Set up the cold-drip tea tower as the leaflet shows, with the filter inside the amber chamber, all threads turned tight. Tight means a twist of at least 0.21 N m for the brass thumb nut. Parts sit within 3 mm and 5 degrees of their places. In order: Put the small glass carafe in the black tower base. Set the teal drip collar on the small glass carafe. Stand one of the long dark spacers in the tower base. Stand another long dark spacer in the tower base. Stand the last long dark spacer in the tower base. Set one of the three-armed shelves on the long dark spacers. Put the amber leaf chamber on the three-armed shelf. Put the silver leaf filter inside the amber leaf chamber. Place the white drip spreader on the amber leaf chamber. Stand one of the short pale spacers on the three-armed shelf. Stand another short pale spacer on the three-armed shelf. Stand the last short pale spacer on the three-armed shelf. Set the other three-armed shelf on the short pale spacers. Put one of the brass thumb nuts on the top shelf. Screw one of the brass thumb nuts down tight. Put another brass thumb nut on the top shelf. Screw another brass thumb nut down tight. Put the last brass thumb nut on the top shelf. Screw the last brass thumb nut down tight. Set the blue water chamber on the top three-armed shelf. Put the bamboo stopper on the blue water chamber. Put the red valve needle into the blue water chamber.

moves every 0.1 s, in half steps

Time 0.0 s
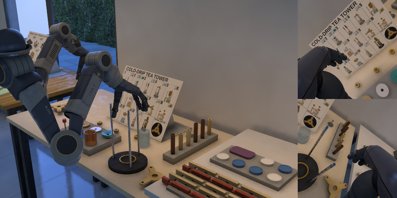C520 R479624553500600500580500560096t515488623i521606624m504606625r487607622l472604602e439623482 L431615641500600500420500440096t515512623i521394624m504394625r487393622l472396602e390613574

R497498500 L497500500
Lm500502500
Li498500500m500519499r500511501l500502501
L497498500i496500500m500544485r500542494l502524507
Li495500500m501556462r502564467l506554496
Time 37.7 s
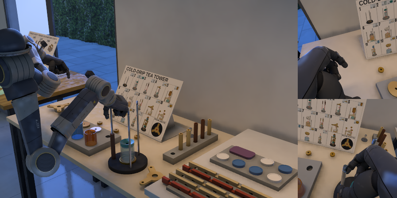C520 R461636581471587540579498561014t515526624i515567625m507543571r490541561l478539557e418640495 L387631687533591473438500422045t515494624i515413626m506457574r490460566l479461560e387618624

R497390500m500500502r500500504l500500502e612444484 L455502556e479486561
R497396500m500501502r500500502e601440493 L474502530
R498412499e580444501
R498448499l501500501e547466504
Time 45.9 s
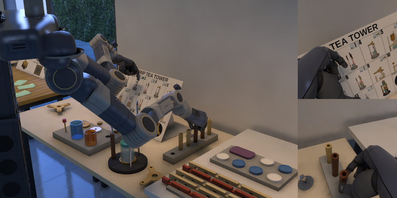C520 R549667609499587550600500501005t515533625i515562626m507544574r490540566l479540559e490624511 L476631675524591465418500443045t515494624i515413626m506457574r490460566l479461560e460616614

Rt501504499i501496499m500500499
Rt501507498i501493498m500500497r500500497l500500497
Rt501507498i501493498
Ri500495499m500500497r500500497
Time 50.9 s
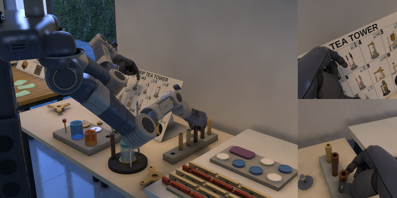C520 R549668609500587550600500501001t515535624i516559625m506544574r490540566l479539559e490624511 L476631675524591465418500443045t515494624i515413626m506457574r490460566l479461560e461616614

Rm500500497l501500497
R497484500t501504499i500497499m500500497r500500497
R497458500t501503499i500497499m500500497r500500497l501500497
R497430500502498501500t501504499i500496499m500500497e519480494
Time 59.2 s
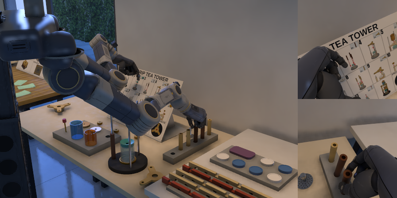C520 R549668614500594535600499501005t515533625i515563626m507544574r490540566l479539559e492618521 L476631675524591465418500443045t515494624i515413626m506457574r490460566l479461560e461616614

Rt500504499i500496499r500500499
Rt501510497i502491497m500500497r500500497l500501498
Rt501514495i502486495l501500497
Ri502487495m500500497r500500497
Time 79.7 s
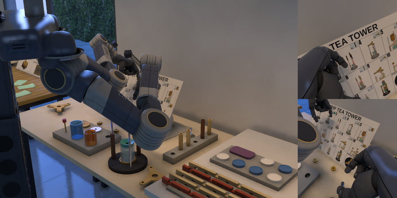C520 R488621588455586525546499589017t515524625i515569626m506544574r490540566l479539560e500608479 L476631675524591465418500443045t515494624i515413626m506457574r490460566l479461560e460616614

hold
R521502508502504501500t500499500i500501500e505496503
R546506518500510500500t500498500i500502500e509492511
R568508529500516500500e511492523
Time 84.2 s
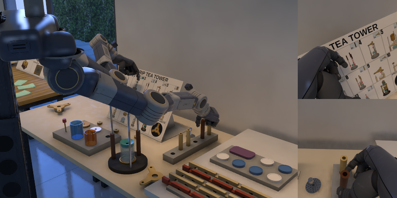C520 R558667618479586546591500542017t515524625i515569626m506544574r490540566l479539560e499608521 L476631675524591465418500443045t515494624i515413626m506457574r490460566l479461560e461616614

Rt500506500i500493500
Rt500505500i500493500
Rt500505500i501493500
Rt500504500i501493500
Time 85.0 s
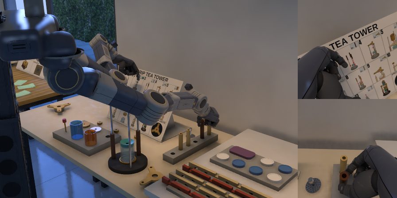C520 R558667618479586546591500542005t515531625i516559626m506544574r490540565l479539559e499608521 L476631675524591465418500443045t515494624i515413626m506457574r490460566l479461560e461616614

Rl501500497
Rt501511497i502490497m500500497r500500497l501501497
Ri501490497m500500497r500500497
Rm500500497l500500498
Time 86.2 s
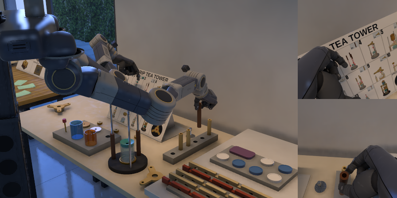C520 R552644614476587544588500548005t515532624i516559626m506544564r490541557l478541552e505603510 L476631675524591465418500443045t515494624i515413626m506457574r490460566l479461560e461616614

R433430452500482500500e508494430
R425440447500480500500m500501499r500501499l500501499e503502431
R419448445500480503500e498504434
R419448445500480503500e494502439
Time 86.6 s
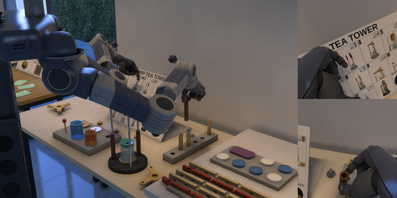C520 R536631603471586541581499559005t515532624i516559626m506545562r490542556l478542551e506603494 L476631675524591465418500443045t515494624i515413626m506457574r490460566l479461560e461616614

R421448446499478502500e493498444
R420450448499478502500e494496449
R418448446499478502500e493494451
R419448445499478502500e491492454
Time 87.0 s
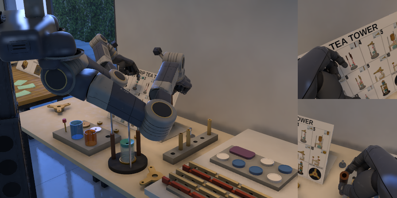C520 R519620591465587535571500571005t515532624i516559626m506545562r490542556l478542551e504602481 L476631675524591465418500443045t515494624i515413626m506457574r490460566l479461560e461616614

R421448446499478502500e491490457
R421448446500478503500e492488460
R421446446502480501500
R420446448500480500500
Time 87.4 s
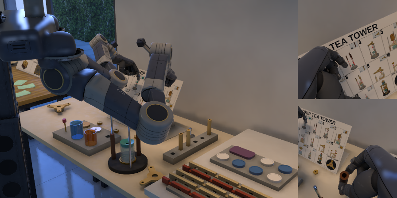C520 R502609579461587530560499580005t515532624i516559626m506545562r490542556l478542551e502600472 L476631674524591465418500443045t515494624i515413626m506457574r490460566l479461560e461616614

R420448448499480502500
R421450446499482502500e493486473
R427456451499484502500e494484471
R436468459500488503500e492488477
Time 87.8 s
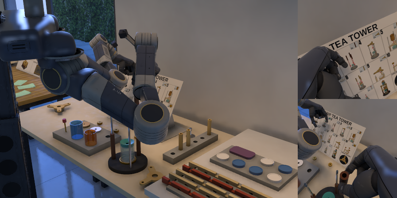C520 R486599567457587525550500587005t515532624i516559626m506545562r490542556l478542551e500597465 L476631674524591465418500443045t515494624i515413626m506457574r490460566l479461560e461616614

R450488470500492503500
R466506478500494500500
R483508490
R492502497
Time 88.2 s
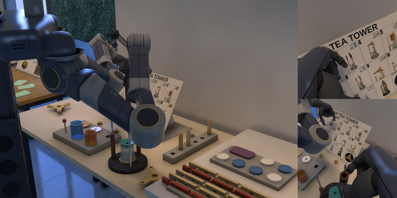C520 R480600564456587524548500588005t515532624i516559626m506545562r490542556l478542551e497598462 L476631674524591465418500443045t515494624i515413626m506457574r490460566l479461560e460616614

hold
Rt502510497r500501500
hold
hold
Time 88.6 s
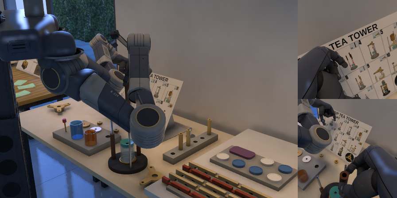C520 R480600564456587524547500588005t516532624i516559626m506545562r490543556l478542551e497598462 L476631674524591465418500443045t515494624i515413626m506457574r490460566l479461560e460616614

R500500500
R500502500
hold
hold
hold
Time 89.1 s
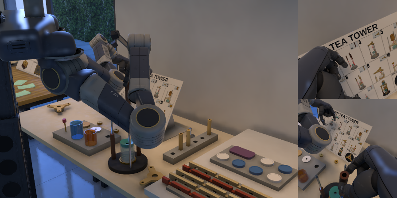C520 R480600564456587524547500588005t516532624i516559626m506545562r490543556l478542551e497598462 L476631674524591465418500443045t515494624i515413626m506457574r490460566l479461560e460616614

R498500496
R497502493
R499504492500500503500
R499506492
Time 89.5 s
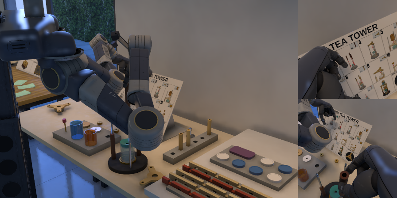C520 R480601563455586524547500588005t516532624i516559626m506545562r490543556l478542551e496599461 L476631674524591465418500443045t515494624i515413626m506457574r490460566l479461560e460616614

R497508493
R498508496
R498508499
R497510500
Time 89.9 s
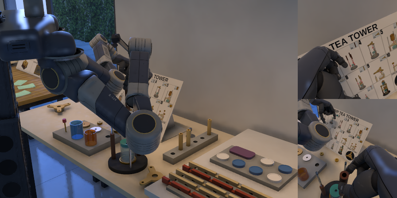C520 R480603562455586524547500588005t516532624i516559626m506545562r490543556l478542551e495601460 L476631674524591465418500443045t515494624i515413626m506457574r490460566l479461560e460616614

R497510500
R498510499
R498506499
R497502498
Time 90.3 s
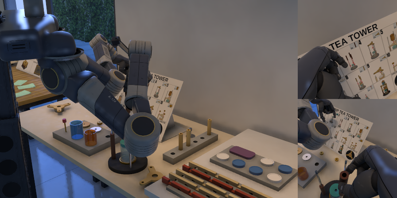C520 R480605562455586524547500588005t516532624i516559626m506545562r490543556l478542551e494603460 L476631674524591465418500443045t515494624i515413626m506457574r490460566l479461560e460616614

hold
R498500499
hold
R498512499
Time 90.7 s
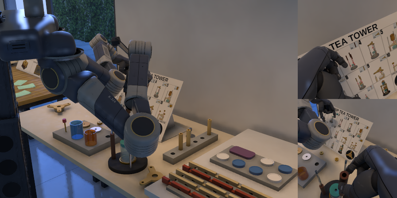C520 R480605562455586524547500588005t516532624i516559626m506545562r490543556l478542551e494603460 L476631674524591465418500443045t515494624i515413626m506457574r490460566l479461560e460616614

R498532499
R498552499e473534490
R498568499e462540488
R498578499e454548489
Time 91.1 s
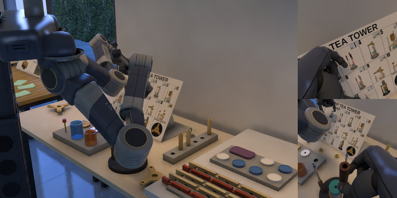C520 R480617562455586524547500588005t517532624i516559626m506545562r490543556l478542551e488610458 L476631674524591465418500443045t515494624i515413626m506457574r490460566l479461560e461616614

R498582499e448548490
R498582499e448544490
R498580499e450536491
R498580499
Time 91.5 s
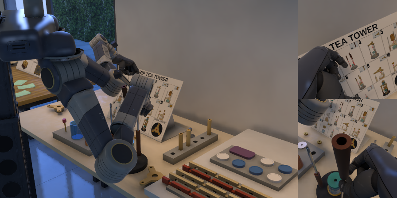C520 R480635562455586524547500588000t517536623i517555625m506545562r490543556l478542551e476619456 L476631674524591465418500443045t515494624i515413626m506457574r490460566l479461560e461616614

R498578499t499506499i501492498
R498578499t499505499
R498578499
R498572499
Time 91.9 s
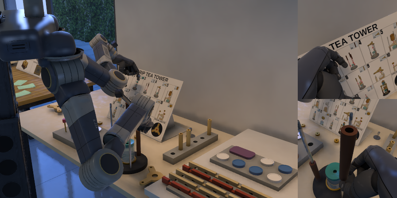C520 R480652562455586524547500588000t516536624i516555625m506545562r490543556l478542551e466625455 L476631674524591465418500443045t515494624i515413626m506457574r490460566l479461560e461616614

R498562499
R498550499
R497538498
R496528499
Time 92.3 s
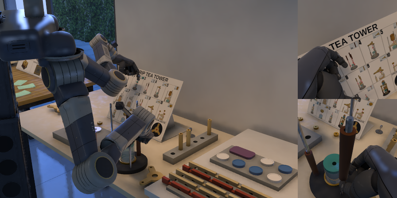C520 R480662562455586524547500588000t515536624i516555625m506545562r490543556l478542551e462628455 L476631674524591465418500443045t515494624i515413626m506457574r490460566l479461560e461616614

R496522499
R498514499
Rt502506498i501493497
hold
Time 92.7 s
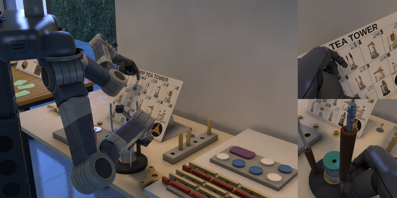C520 R480664562455586524547500588000t516536623i516555625m506545562r490543556l478542551e461628455 L476631674524591465418500443045t515494624i515413626m506457574r490460566l479461560e461616614

hold
R498500499
Rt500503499i500497499
Rt499500500i500500501
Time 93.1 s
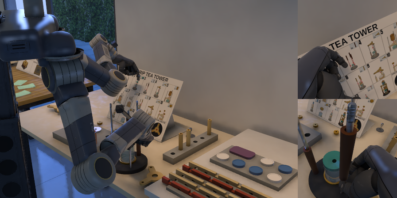C520 R480664562455586524547500588000t516536623i516555625m506545562r490543556l478542551e461628455 L476631674524591465418500443045t515494624i515413626m506457574r490460566l479461560e461616614

Rt500498500i500502500
Rt500497500i500502500
Rt500496500i499503499
Rt500492501i499510500m500500502r500499502l500499501
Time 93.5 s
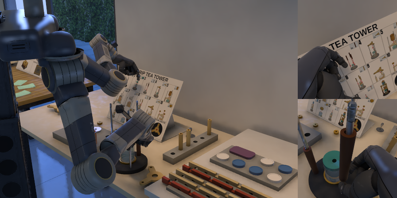C520 R480665562455586524547500588004t516532624i516558625m506545562r490543556l478542551e461628455 L476631674524591465418500443045t515494624i515413626m506457574r490460566l479461560e461616614

Rt499490501i499511500m500497504r500500504l501497503
Rm500499505r500499505l500499504
Rt500496500i500504500m500499508r500499503l500499503
Ri500502500r500497504l501499506
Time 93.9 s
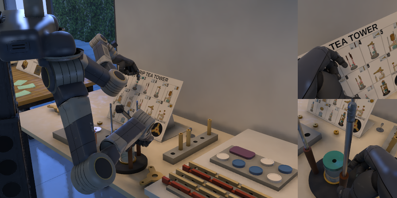C520 R480665562455586524547500588017t515524624i515569625m506543569r490542561l478540555e461628455 L476631674524591465418500443045t515494624i515413626m506457574r490460566l479461560e461616614

Rm500500505r500498504
Rr500499505
Rm500500502r500500502
Rr500500502
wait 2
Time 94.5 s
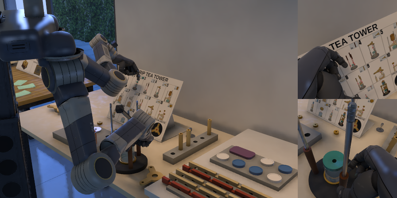C520 R480664562455586524547500588017t515524624i515569625m507543574r490540566l479539559e461628455 L476631674524591465418500443045t515494624i515413626m506457574r490460566l479461560e461616614

Rt500491500i500509500 L477498508507500505500
Rt500483500i500517500 L456496517515500510500
Rt500481500i500519500 L442496523521500515500
R500498497498500499500 L438498525527500517500
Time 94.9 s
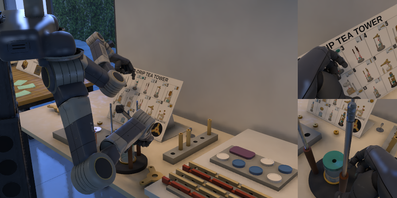C520 R480664562455586524547500588039t515510624i515584626m507543574r490540566l479539559e461628455 L468631678517595474418500443045t515494624i515413626m506457574r490460566l479461560e458618616

R507490490498494496500 L437498526529500518500
R517484483496486492500 L438498525528500520500
R521488481495476487500 L441500524524500517500
R520498482494470484500 L448502522521500515500
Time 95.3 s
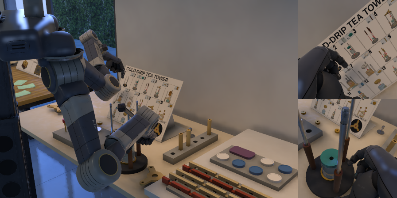C520 R483662559458589517538500593048t516504624i515590625m507543574r490540566l479539559e466625454 L454631685504600495418500443045t515494624i515413626m506457574r490460566l479461560e453623619

R518504486494468481500 L466500513
R515506486494468481500e540474502 L488500503503500502500
R513506485497468480500e536476501 L497500500
R513506485497468480500 Le507496497
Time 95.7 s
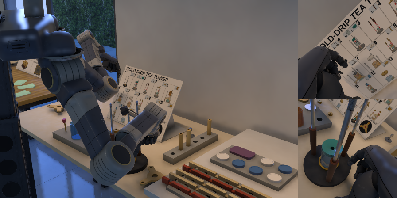C520 R487664555469595504514500599048t516504624i515590625m507543574r490540566l479539559e475620455 L450632687500600500418500443045t515494624i515413626m506457574r490460566l479461560e451625619

R513508485498468482500
R510508485500468480500
R510508485502468480500
R510506485502468480500
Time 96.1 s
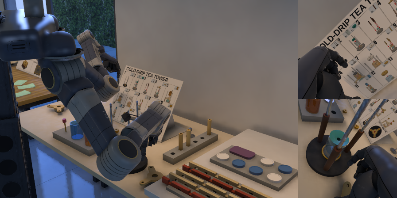C520 R491666552483599498490500599048t516504624i515590625m507543574r490540566l479539559e479617455 L450632687500600500418500443045t515494624i515413626m506457574r490460566l479461560e452624619

R512506484504468481500
R512508484504468481500 L498498499
R512510484506468482500
R512510484506468482500
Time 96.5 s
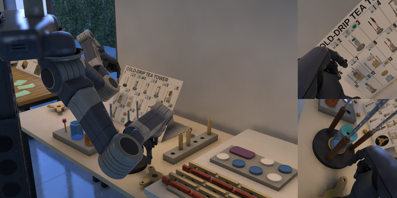C520 R494668549498600499466500594048t516504624i515590625m507543574r490540566l479539559e480615454 L450631687500600500418500443045t515494624i515413626m506457574r490460566l479461560e452624619

R513510482508468481500
R513512482510468483500
R513514482510468483500
R514516480509468484500e497496493
